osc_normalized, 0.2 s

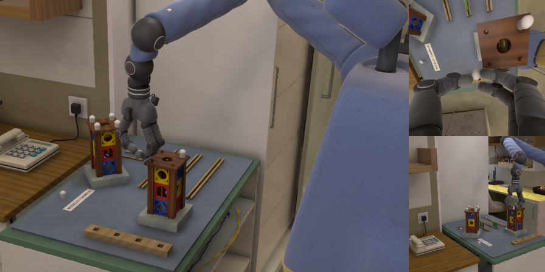R 703 31 236, 2 0 -100, -100 -1 -2, 10, tips 0 -19 159, 15 14 161, -15 14 160. Base. Camera -287 1128 930, 53 -75 -39, -81 -58 4

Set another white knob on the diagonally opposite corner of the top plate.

[-0.110, -0.031, 0.045, 0.000, 0.000, 0.000, 0.89, 0.000, 0.000, 0.000, 0.000, 0.000, 0.000, 0.000, 0.000, 0.000, 0.000, 0.000, 0.000]
